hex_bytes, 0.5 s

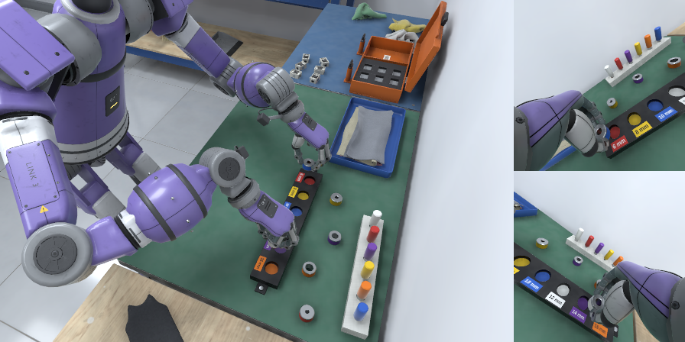R 37 661 421, 0 100 0, 92 0 -39, 23, tips 15 29 124, 23 67 125, 6 67 124, -10 43 56. L 133 661 651, 0 100 0, -92 0 39, 23, tips 15 -29 124, 24 -66 125, 6 -67 125, -10 -43 55. Base. Camera 731, 0 73 68, 100 0 0

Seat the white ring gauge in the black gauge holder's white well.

99683882F800800800EB2800800800800800800800800800800800800800800800800800800EA7800800800800800800800800800800800800802804800
